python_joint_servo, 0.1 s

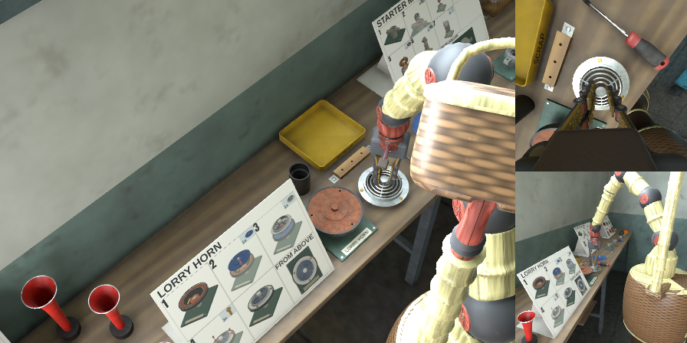R joints 7 32 12 108 0 27 30, 564 -65 63, 0 0 -100, -61 -80 0, 23. Torso joints 258. Base. Camera -312 505 1552, 56 -14 -82, -34 -94 -7
arm.servo_j([0.124, 0.559, 0.211, 1.893, 0.002, 0.471, 0.525])
arm.gripper.move(0.023)
torso.move(0.258)
base.move(0.000, 0.000, 0.000)

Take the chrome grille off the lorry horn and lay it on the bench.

arm.servo_j([0.124, 0.572, 0.218, 1.888, 0.002, 0.456, 0.525])
arm.gripper.move(0.000)
